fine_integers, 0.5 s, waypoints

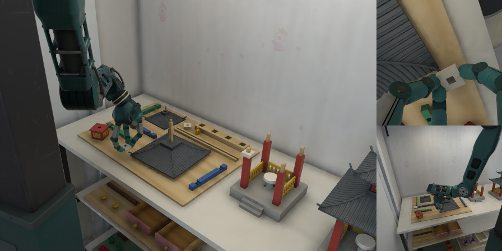R 398 83 65, 0 1 -100, -28 96 1, 16, tips 0 -6 153, 32 18 152, -6 3 154. Base. Camera -465 -523 732, 79 36 -50, 42 -91 2
39848,8277,6514,4479,-31056,-111,1644,0,-626,15342,3171,1831,15203,-579,334,15365,0,0,0

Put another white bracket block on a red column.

40935,-9664,13141,4084,-31170,-130,180,0,683,14605,1909,1110,14806,1065,-633,14258,-6,1,-4
